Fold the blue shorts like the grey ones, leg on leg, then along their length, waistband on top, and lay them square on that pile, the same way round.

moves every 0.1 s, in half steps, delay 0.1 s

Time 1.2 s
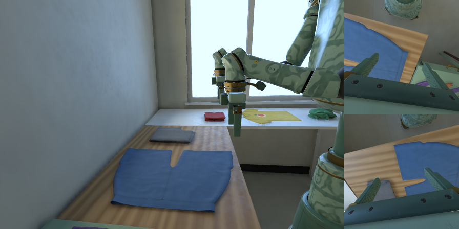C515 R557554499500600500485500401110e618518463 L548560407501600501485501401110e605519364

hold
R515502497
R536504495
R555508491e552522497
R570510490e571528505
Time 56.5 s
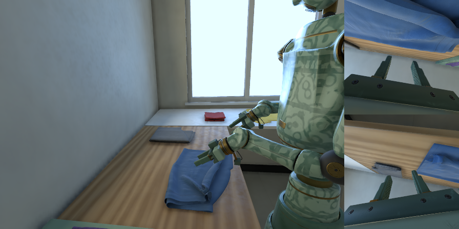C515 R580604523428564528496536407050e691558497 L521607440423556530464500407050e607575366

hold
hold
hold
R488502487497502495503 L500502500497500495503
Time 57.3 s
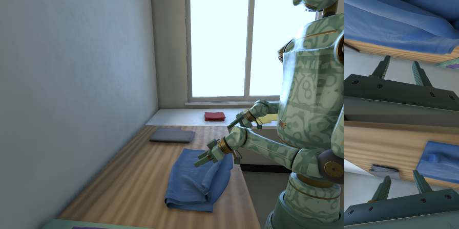C515 R574606517434570526496532405059e682565494 L520608440427563529463499407059e605575368

R456514456487506483503 L499512504492504480503
R453518453487506483500e421536457 L499514504492504480500
R449520450485508483503e416532445 L500518502490502478503
R448520446483508482500 L500518500490502478500
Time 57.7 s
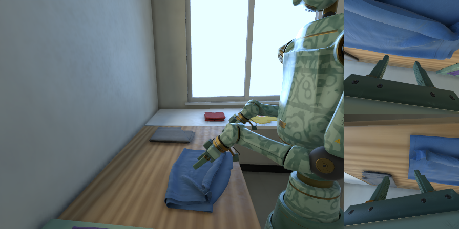C515 R565609509442578523494524403062e670571489 L520611441437573527460499408062e601574371

R448522446483506482500e415522486 L500522502490504478500
R450524448485506483500e419516505 L500522502490504479500
R451526451485506483500e422512510 L500522502492504480500
R457526454487506483500e427506509 L500524500492502480500
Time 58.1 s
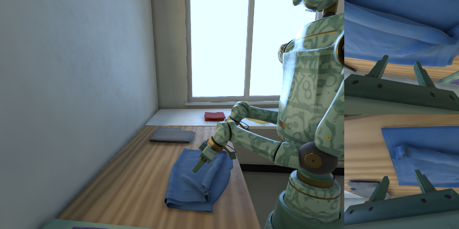C515 R554613498454587516492514401065e652576484 L520616441450584522458499409065e597572376

R460528459489506485500e432504502 L500524500492502482500
R463526463488506487500e440500504 L502524502493502484500
R467526464488504487500e447498499 L502524502495502487500
R472524469490504490500e454496494 L500522500494502489500
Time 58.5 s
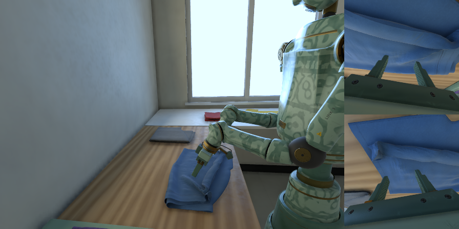C515 R545620489465593510488507401065e637576485 L520621441462591518456500410065e592570380

R477524473491504492500e463496500 L500520500496502489500
R482522480495502495500e469496502 L502518500496500491500
R485520485495502495500e474496497 L502516500497500493500
R489516485495502495500e478496499 L500514500497500495500
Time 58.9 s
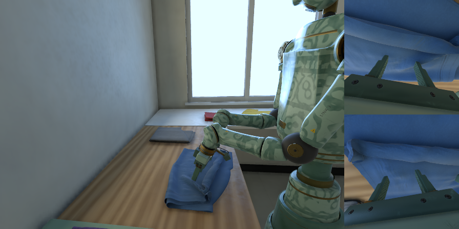C515 R539626483472596506485502401065e627575484 L520626442470594515455500411065e589568384

R490512490e483496505 L500512500499502496500
R495508495e491498506 L500506500
R498502498498500500500e497500503 L500500500500500500500
hold
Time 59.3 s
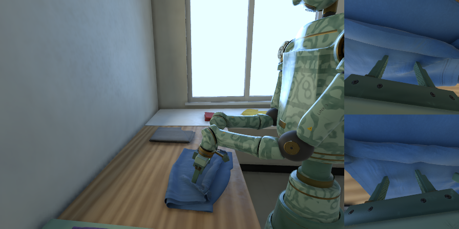C515 R537628481474596504485500401065e624575485 L520628442473595514454500411065e588567385

hold
hold
L500502500
R500502500
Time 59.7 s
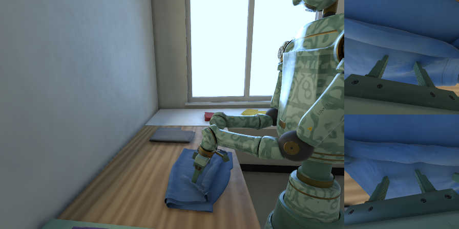C515 R537628481474597504485500401065e624575485 L520628442472595514455500411065e588567385

L500502500
R500502502
R500502502
R500502500 L500500500
